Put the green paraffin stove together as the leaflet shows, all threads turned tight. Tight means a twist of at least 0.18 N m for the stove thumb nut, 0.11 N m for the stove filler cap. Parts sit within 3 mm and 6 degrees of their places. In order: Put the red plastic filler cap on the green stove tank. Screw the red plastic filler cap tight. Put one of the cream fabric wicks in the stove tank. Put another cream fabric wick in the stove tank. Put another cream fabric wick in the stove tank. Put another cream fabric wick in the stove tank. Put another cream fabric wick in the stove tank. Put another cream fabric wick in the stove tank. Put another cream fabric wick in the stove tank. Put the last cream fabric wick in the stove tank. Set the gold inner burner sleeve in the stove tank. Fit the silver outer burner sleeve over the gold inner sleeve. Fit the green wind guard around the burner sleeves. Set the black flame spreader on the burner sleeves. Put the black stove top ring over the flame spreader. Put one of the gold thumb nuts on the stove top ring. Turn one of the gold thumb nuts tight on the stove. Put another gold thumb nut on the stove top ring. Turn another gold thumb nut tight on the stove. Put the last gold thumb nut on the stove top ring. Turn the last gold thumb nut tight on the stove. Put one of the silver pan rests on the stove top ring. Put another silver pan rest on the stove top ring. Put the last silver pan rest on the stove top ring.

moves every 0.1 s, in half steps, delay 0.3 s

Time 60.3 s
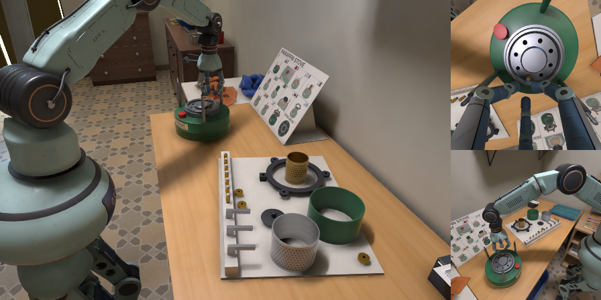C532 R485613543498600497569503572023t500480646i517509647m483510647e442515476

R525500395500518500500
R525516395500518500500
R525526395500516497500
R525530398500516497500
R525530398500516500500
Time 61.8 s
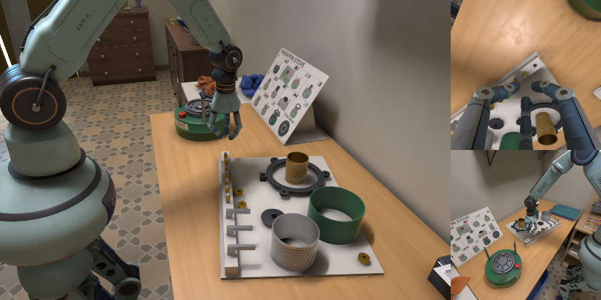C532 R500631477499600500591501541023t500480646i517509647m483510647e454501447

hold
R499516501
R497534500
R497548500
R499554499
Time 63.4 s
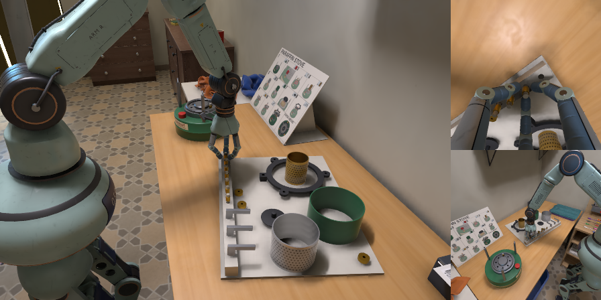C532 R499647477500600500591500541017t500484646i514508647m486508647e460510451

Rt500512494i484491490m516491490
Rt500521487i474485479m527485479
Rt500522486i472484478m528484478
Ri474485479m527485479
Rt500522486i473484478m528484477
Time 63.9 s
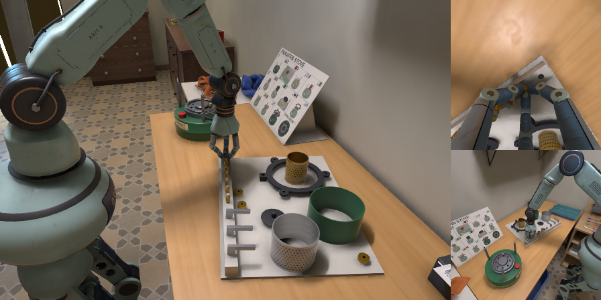C532 R499647477500600500591500541007t500488646i509506645m490505646e460510451

Rt500523485i472483476m529483476
Rm529483475
R500496500
R500480500
R500458500t500524485
R499438501i471482475
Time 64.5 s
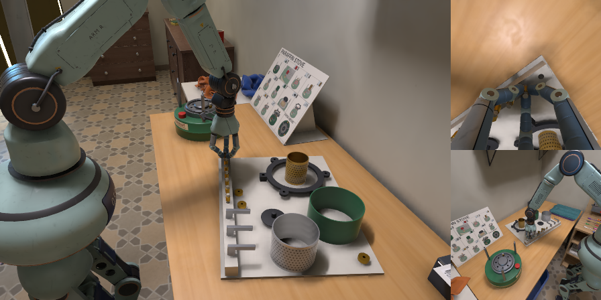C532 R499647476500600500591500541006t500488645i509506645m491505645e460510451

R499424504
R496412518
R492408537500498500500
R489420562500496500500
R484442582500496500500
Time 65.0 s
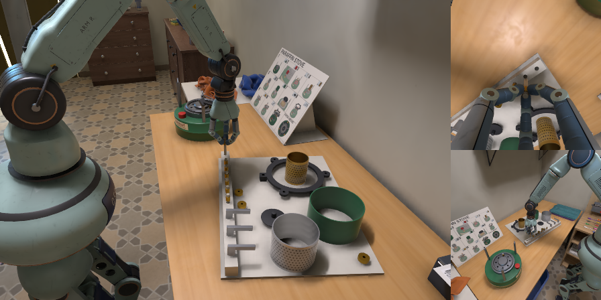C532 R499632477500600500591500541006t500489645i509506645m491505645e454502447

R481460596499496501500
R481470605500494500500
R482476603500494500500t500523485i472483476
R481474602501496501500
R480474603501496501500
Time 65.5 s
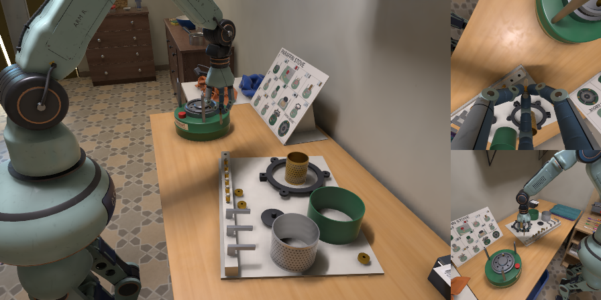C532 R495613501500600500589500545006t500489645i509506645m491505645e444498453

R481476602500496500500
R481476605501494499500
R481476605503494500500
R481482602501496501500
R481496599500496500500
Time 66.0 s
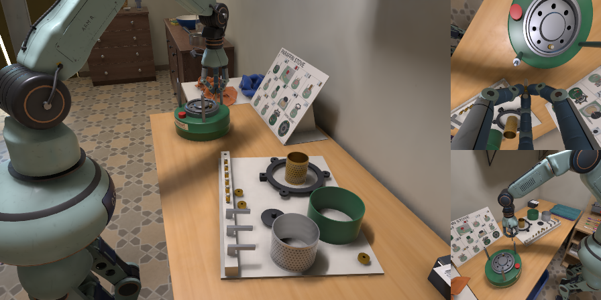C532 R490606530500600499587500549006t500488645i509506645m491505645e442506467

R485528581501496499500
R489556559503496500500
R496558530
R499546510
R500524500
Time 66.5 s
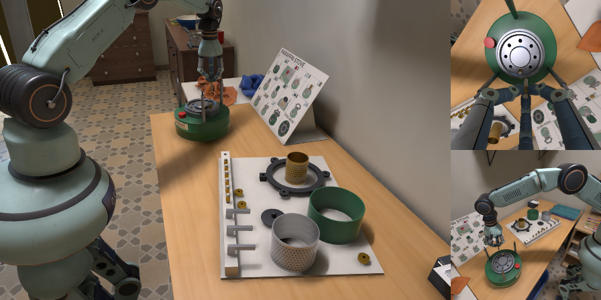C532 R486610553500600499585501552006t500488645i509506645m491505645e442524482

R501508499
hold
Rt500524484i472482475
R500502500
R500518500499500501500
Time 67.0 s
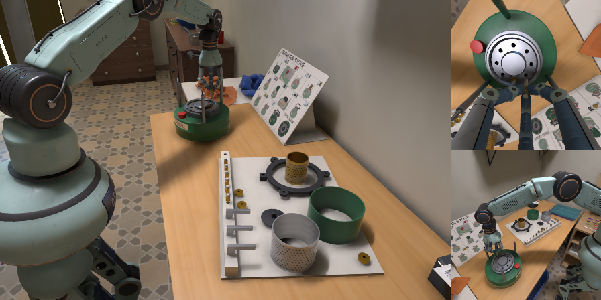C532 R486617554500600500585500553006t500488645i509506645m491505645e443527483

R501538501
R503546500500500503500m530482474
R501544501
R500542500
R500536500
R500522500
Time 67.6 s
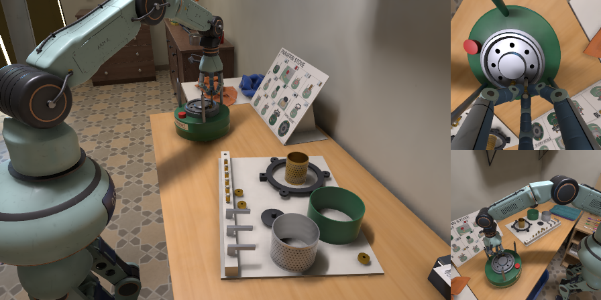C532 R486625554498600500585502553006t500489645i509506645m491505645e444533485

hold
hold
hold
R500500500
Rt500513493i484490489m516490489
Rt500499500i499500500m501500500
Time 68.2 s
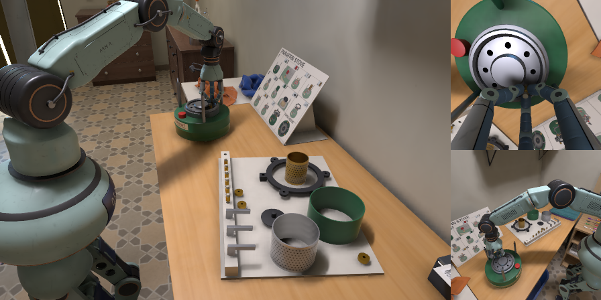C532 R486631554498600500585502553006t500488645i509506645m491505645e445535486

Rt500498500i502501500m498501500
Rt500496500i503502500m497502500
Ri503502499
Rm498501500
Rt500498500m499501500
Rt500498500
hold
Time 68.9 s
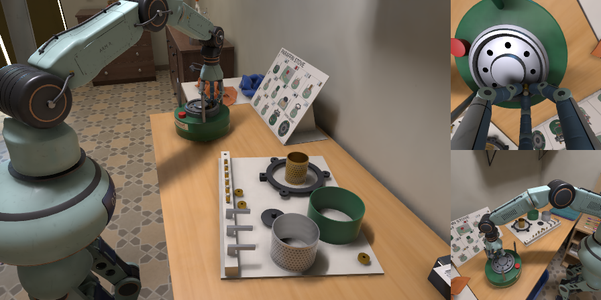C532 R486631554498600500585502553014t500485645i513508645m487507646e445535486

Rt500498501
R500488500t500498501
R500466500
R501440496i502501501m498501500
R501420490m497501500
R504412473t500499501m497502501
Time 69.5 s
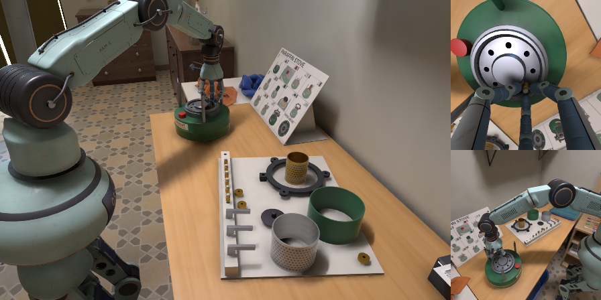C532 R486628554498600500585502553017t500482646i514508645m487508646e444533485

R507416450499502499500i502501501m498501501
R512436428499504499500
R518466408499504501500
R519494398499504501500
R520516397500506500500
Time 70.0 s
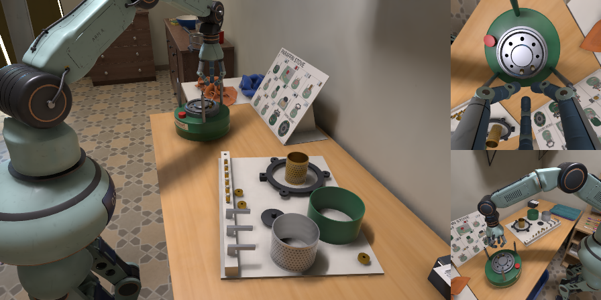C532 R487606544499600500586501551022t500481646i516510646m484509646e442515476

R519530398
R518534399499504499500
R518534399499506499500
R518536402
R518536399499504501500
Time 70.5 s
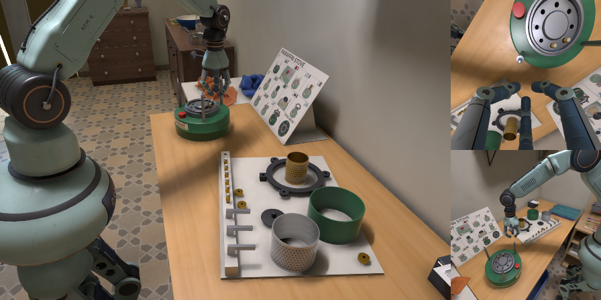C532 R492610516499600500588500548022t500481647i516510646m484509647e444501460

R519536398499504499500
R518534402499504499500
R518534402499504499500
R518536402499506499500
R516538412
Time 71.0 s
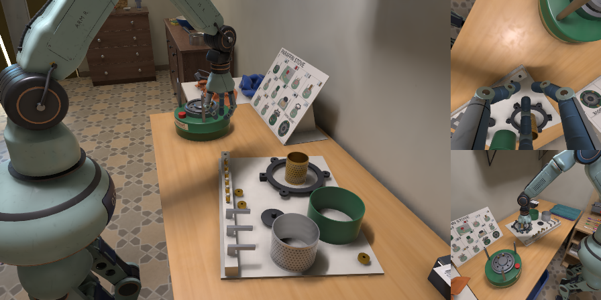C532 R496619491500600500589500545022t500481647i516510646m484509647e446498451

R512540433500502500500
R507540465500502500500
R503530486
hold
R500502500
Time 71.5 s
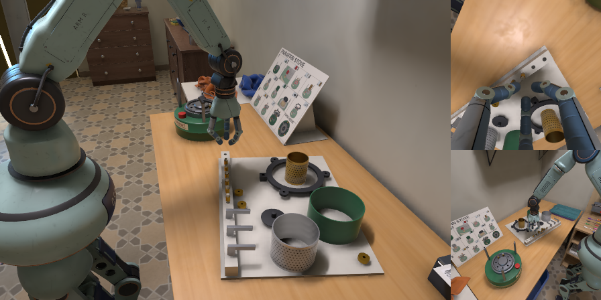C532 R500630468500600501591500541022t500481647i516510646m484509647e453499442

hold
hold
R497516500
R494534500
R497548500
R499554501
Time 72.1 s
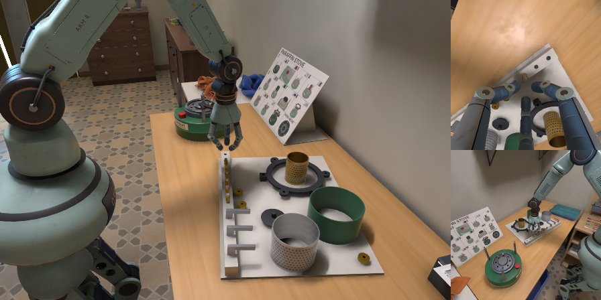C532 R500633468500600500591500541022t500481647i516510646m484509647e455500443

R500548500
R500534500
R500518500
hold
hold
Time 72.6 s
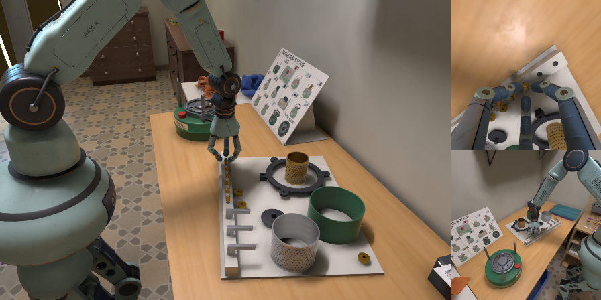C532 R499645468500600500591500541022t500481647i516510646m484509647e461508446

hold
Rt500505500i496498500m504498500
hold
Rt500505500i496497500m504497500
Rt500505500i496497500m505497500
Rt500503499i496498498m504498498
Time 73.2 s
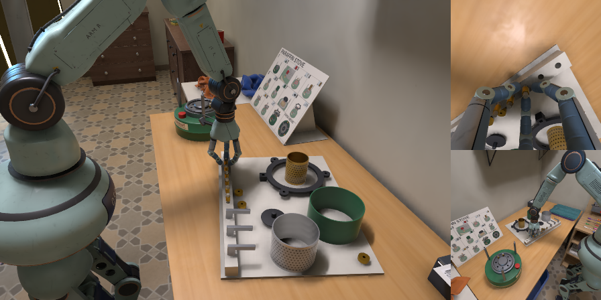C532 R499647468500600500591500541018t500483647i515509647m485509647e461508446

Rt500513493i484490490m517490489
Rt500518489i477487484m523486483
Rt500516491i481489487m520488486
hold
Rm519489487
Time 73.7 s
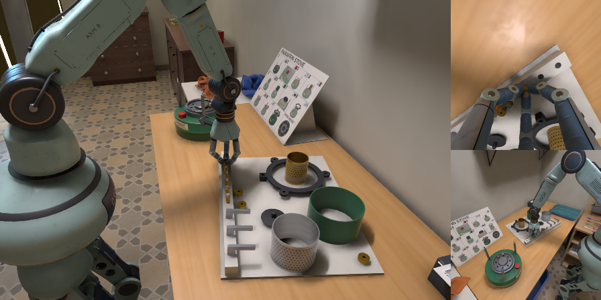C532 R499647468500600500591500541007t500489646i510506645m490506646e461508446

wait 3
Ri482490488
R500490500
R499470499
R499448499
R500432500
R499420510499498501500
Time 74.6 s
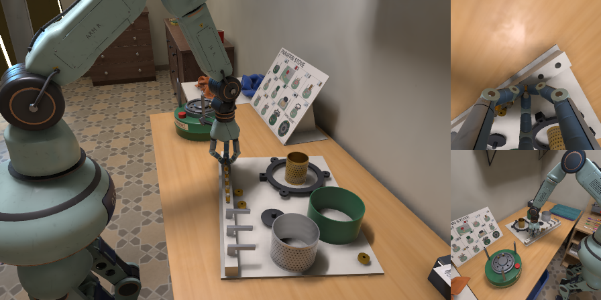C532 R499645468500600500591500541007t500489646i510506645m490506645e460506445

R493410524499496501500
R489412545500492500500t500516491i481489487m520487486
R485426569500490500500t500518489i478487484m522486483
R481448585499488501500t500520487i476486481m525485480
R481462596500484500500t500519488i477487483m524486482
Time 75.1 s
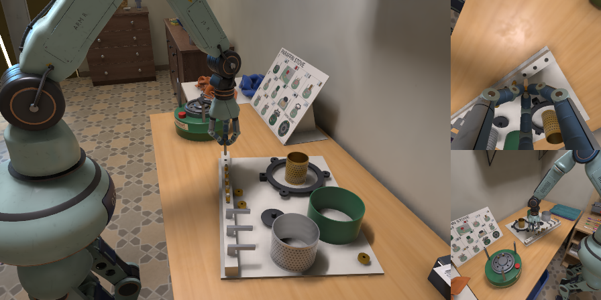C532 R498624471500600500590500543007t500489646i510506645m490506645e448494442

R480472601500482500500t500520487i475486481m525485480
R478474602501484501500t500520488i476486482m524485481
R478474602501484501500t500517490i479488485m521487485
R480472601501484501500t500516491i480489486m520488486
R478472602500484500500
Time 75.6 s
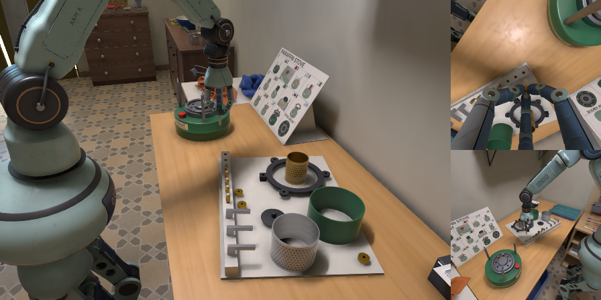C532 R493612496500600499583500555006t500489645i510506645m490506645e443495451

R480474601501484499500
R478474599503484500500
R478474599501484501500t500518489i478487484m523486483
R480474601500484500500t500517490i479488486m521487485
R480478603501482499500t500519488i477486483m524486482
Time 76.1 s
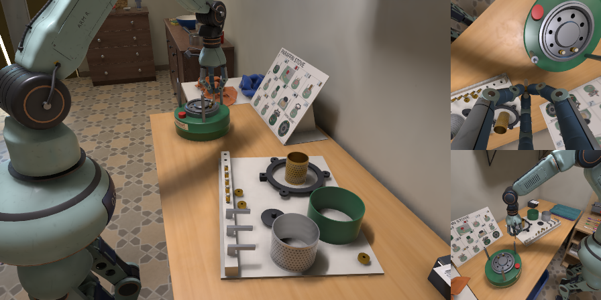C532 R488604524500600499574500567007t500489645i510506645m490506645e440502464

R478494599503484500500t500521486i474485480m526484479
R480518595501484501500t500522485i473484478m527484478
R484546576500488500500
R490570550501492499500t500522485i472484477m528483477
R496572527t500523485m529483476
